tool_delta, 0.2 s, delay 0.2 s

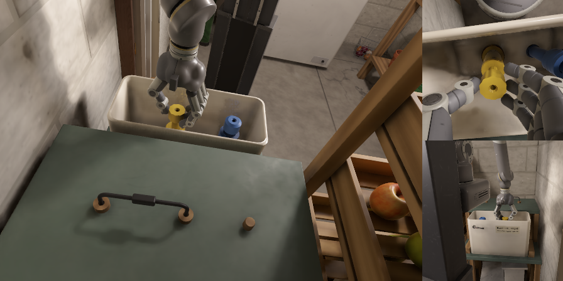R -2 512 513, 0 100 0, 97 0 -23, 39, tips 0 -32 176, 30 26 177, 0 31 178, -30 27 177. Camera 1392, 13 76 63, 98 -17 0

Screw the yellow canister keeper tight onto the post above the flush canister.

R500501501500501602484t500515496i500494499m500490498r500494499
